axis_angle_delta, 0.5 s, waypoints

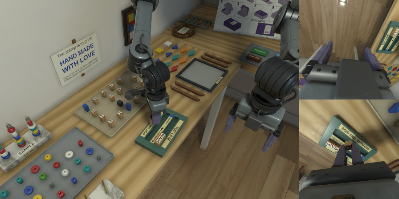R 343 -63 83, 0 0 -100, -59 -81 0, 19. L 330 240 216, 0 0 -100, 0 -100 0, 94. Base. Camera 778 247 725, -56 -43 -71, -60 80 -1

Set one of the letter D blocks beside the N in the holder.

right position: -0.9 4.5 -1.0; rotation: 0.01 0.01 1.00 40.0; gripper: 1.1
left position: 0.0 0.0 0.0
base: 0.0 0.0 0.0
